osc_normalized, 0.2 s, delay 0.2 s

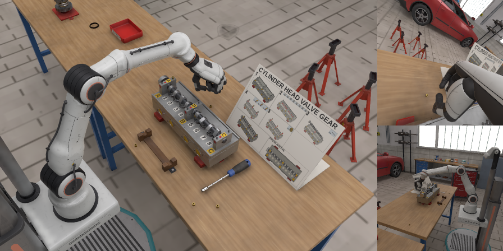R 753 3 110, -2 0 -100, 79 -62 -2, 6, tips 24 47 154, 25 87 157, 9 61 105, -14 57 93, -31 56 84. Base. Camera -44 -783 1178, 43 49 -76, 75 -66 0

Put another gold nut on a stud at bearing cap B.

[0.000, 0.002, -0.222, 0.000, 0.000, 0.000, 0.92, 0.000, 0.000, 0.000, 0.000, 0.000, 0.000, 0.000, 0.000, 0.000, 0.000, 0.000, 0.000, 0.000, 0.000, 0.000, 0.000, 0.000, 0.000]
